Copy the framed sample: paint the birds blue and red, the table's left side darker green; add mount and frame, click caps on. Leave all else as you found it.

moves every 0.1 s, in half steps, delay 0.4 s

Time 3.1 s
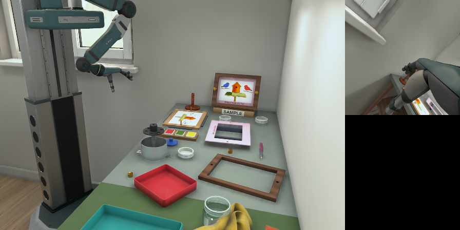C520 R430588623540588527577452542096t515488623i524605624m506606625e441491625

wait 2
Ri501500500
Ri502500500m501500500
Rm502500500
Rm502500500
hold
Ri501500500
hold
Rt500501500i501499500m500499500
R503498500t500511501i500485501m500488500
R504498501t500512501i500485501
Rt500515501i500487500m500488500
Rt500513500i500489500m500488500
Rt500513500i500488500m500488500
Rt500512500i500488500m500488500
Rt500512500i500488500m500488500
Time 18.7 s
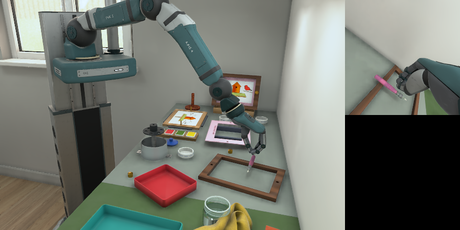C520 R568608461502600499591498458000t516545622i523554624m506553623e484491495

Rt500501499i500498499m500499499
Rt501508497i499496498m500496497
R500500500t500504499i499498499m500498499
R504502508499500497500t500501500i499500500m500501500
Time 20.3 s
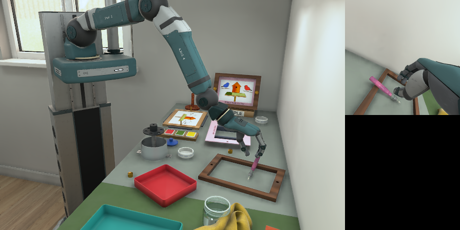C520 R568608459529596497579475445021t515529624i524565626m507565625e484492495

hold
hold
R502512501
R502524501500500500500
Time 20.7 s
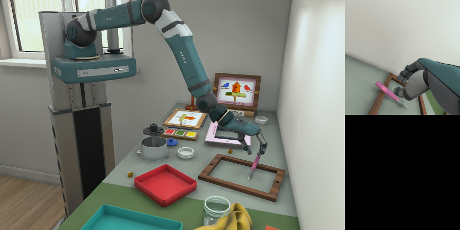C520 R570609462534594498578471444021t515529624i524565626m507565625e485494496

R501536503
R503540503
R502538501
R502534501
R500526500
R500520500
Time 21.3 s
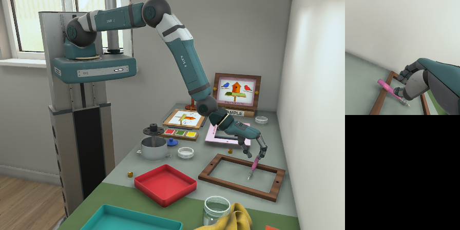C520 R571613462534594498578471444021t515529624i524565626m507565625e486498496

hold
R500504500
hold
Rt500505500i500494500m500495500
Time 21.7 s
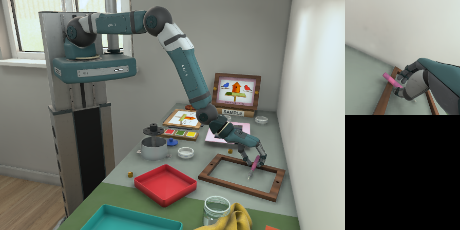C520 R571620463534594498578471444021t515529624i524565626m507565625e487505496

hold
Ri500494500m500495500
Rt500504500i500494500m500495500
Rt500499500i500499500m500495500
Rt500502499i500498499m500499499
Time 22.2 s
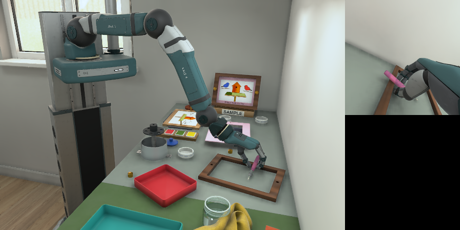C520 R571622463534594498578471444021t515529624i524565626m507565625e487506496

Rt500506498i499497498
hold
Rm499498499
hold
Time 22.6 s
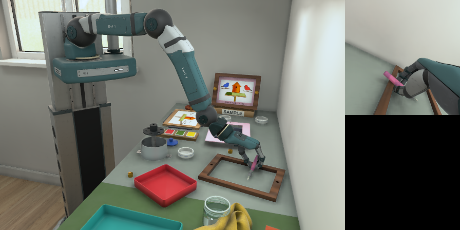C520 R571622463534594498578471445011t515532625i524558626m507558626e487506496

Rt501505499
hold
hold
hold
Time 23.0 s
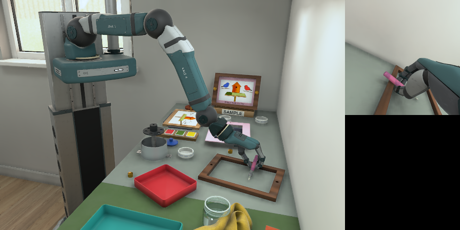C520 R571622463534594498578471445010t515533624i524558625m507560625e487506496

R500484500
R498468499
R493454502505504498500
R487454506514510497500
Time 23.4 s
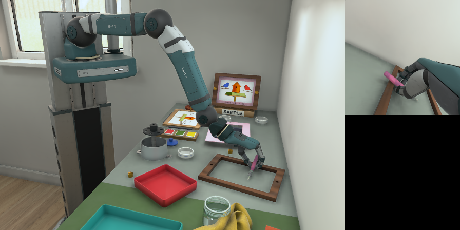C520 R571622463534594498578471445010t515533624i524558625m506559625e487506496

R483458507522518493500
R480468508526522492500
R476474506529524491500
R475476504529524491500
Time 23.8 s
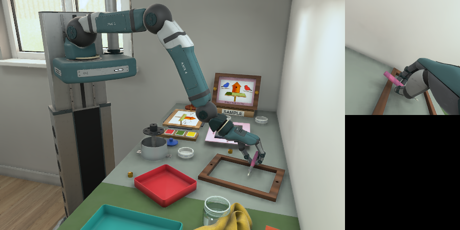C520 R571616463535594499577471443010t515533624i524558625m506559625e487501496

R473478503528524493500
R473478503528524493500
R473480503529524491500
R472482501529526491500
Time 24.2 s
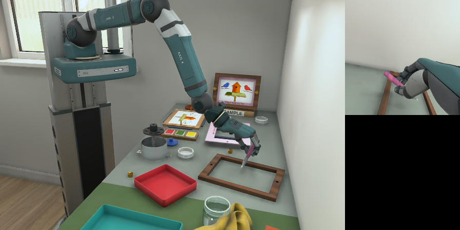C520 R567609465540591510567478429010t515533624i524558625m506559625e485492496

R470482500526526492500
R468484499526524492500
R468484499526526492500
R467486499526526492500
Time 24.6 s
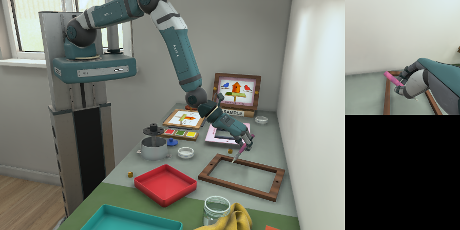C520 R562605466547586519554489417010t515533624i524558625m506559625e483486496

R465488498526526492500
R464488500526526492500
R462490499527528491500
R461492501525528490500
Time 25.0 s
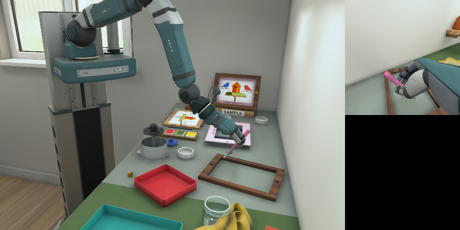C520 R556601466558577526535505407010t515533624i524558625m506559625e480481495

R460494500524526492500
R461494501524526494500
R464494500520524492500
R470496500517520493500
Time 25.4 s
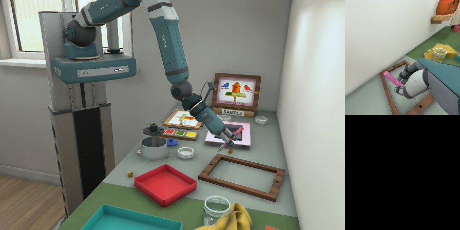C520 R549598466567568528518522404010t515533624i524558625m506559625e477476495

R478498501512514496500
R485500501507508498500
R492500499504504499500
hold
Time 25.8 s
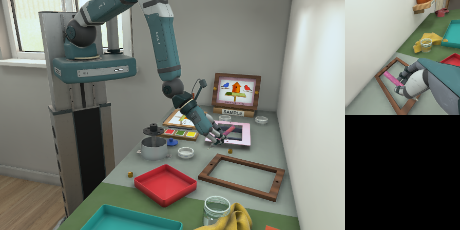C520 R541596466576560525502537407010t515533624i524558625m506559625e475473494

R500500500500500500500
hold
hold
B499500501
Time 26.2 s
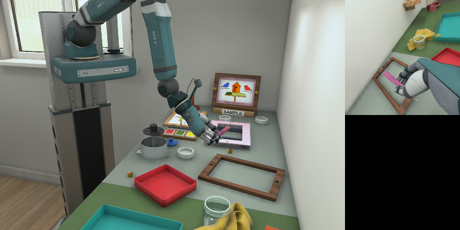C520 R538596466579556523496543410010t515533624i524558625m506559625e474472494

B491500509
B476499524
R500496506 B460499541
B450498549
B449498550
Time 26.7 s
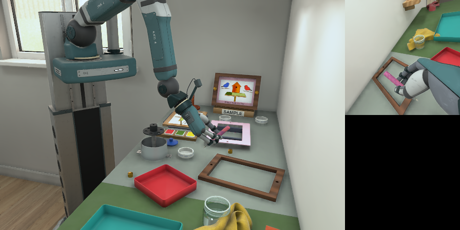C520 R538596466579556523496543410010t515533624i524558625m506559625e474472494

B456498544
B470499530
R502502497
R501504494
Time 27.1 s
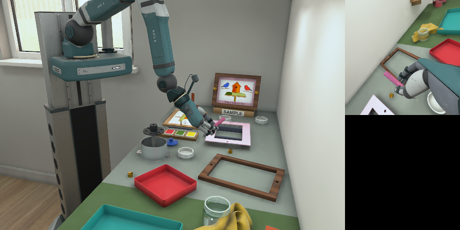C520 R537596491577556531505543410010t515533624i524558625m506559625e471472513

hold
hold
hold
R499498502
